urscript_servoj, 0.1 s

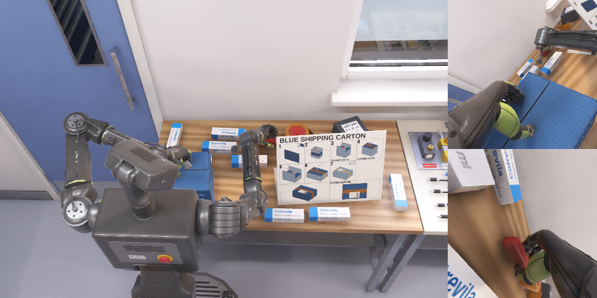R joints 35 16 -13 67 -13 -60 -9, 641 -373 852, 7 -61 -79, 99 13 -1, 28, tips 16 28 123, 21 69 125, 4 71 125, -13 73 122, -28 75 109. L joints 102 18 -101 129 56 -80 98, 366 -30 1031, 1 -1 -100, -95 32 -1, 59, tips 15 -10 124, 20 -84 125, 4 -84 125, -12 -85 122, -28 -87 109. Torso joints 470. Base. Camera -552 -339 2331, 61 10 -79, 7 -100 -7
servoj([0.6097, 0.2718, -0.2288, 1.1768, -0.2251, -1.0510, -0.1510]) # right
rq_move(182) # right
set_thumb([0.016, 0.028, 0.123]) # right
set_index([0.021, 0.069, 0.125]) # right
set_middle([0.004, 0.071, 0.125]) # right
set_ring([-0.013, 0.073, 0.122]) # right
set_little([-0.028, 0.075, 0.109]) # right
servoj([1.7798, 0.3127, -1.7595, 2.2445, 0.9784, -1.3968, 1.7171]) # left
rq_move(97) # left
set_thumb([0.015, -0.010, 0.124]) # left
set_index([0.020, -0.084, 0.125]) # left
set_middle([0.004, -0.084, 0.125]) # left
set_ring([-0.012, -0.085, 0.122]) # left
set_little([-0.028, -0.087, 0.109]) # left
set_torso([0.470])
set_base([0.000, 0.000, 0.0000])

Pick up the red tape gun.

servoj([0.6044, 0.2696, -0.2303, 1.1662, -0.2305, -1.0362, -0.1433]) # right
rq_move(159) # right
set_thumb([0.015, 0.021, 0.125]) # right
set_index([0.021, 0.072, 0.126]) # right
set_middle([0.004, 0.073, 0.126]) # right
servoj([1.7746, 0.3123, -1.7660, 2.2460, 0.9750, -1.3956, 1.7179]) # left
rq_move(89) # left
set_thumb([0.014, -0.008, 0.124]) # left
set_index([0.021, -0.084, 0.125]) # left
set_middle([0.004, -0.086, 0.126]) # left
